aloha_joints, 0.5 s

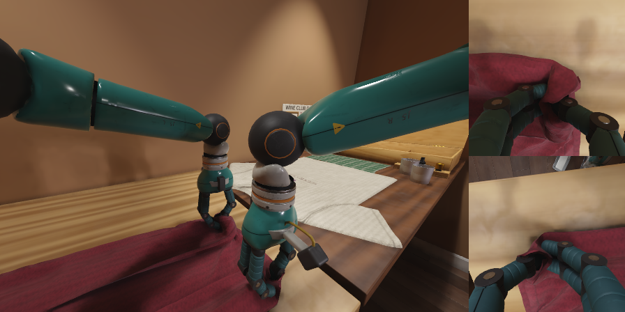R joints 87 39 -89 102 -99 72 145, 403 -53 25, 0 0 -100, -47 88 0, 0, tips 0 -10 144, 12 2 145, -12 3 145. L joints 86 23 -80 55 -93 77 -13, 556 45 25, -1 -1 -100, 46 -89 0, 0, tips 0 11 145, 12 -5 146, -12 -4 146. Torso joints 481. Base. Head 0 14. Camera 201 0 287, 97 0 -24, 0 -100 0
[1.501, 0.404, -1.400, 0.961, -1.625, 1.343, -0.229, 0.00, 0.000, 0.011, 0.145, 0.012, -0.005, 0.146, -0.012, -0.004, 0.146, 1.513, 0.675, -1.560, 1.780, -1.727, 1.254, 2.523, 0.00, 0.000, -0.010, 0.144, 0.012, 0.002, 0.145, -0.012, 0.003, 0.145, 0.481, 0.000, 0.000, 0.000, 0.001, 0.244]

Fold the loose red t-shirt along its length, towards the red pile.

[1.505, 0.374, -1.399, 0.915, -1.622, 1.343, -0.246, 0.32, 0.000, 0.028, 0.146, 0.012, -0.027, 0.147, -0.012, -0.028, 0.147, 1.522, 0.688, -1.577, 1.778, -1.715, 1.237, 2.510, 0.31, 0.000, -0.028, 0.145, 0.012, 0.028, 0.147, -0.012, 0.027, 0.146, 0.482, 0.000, 0.000, 0.000, 0.001, 0.241]
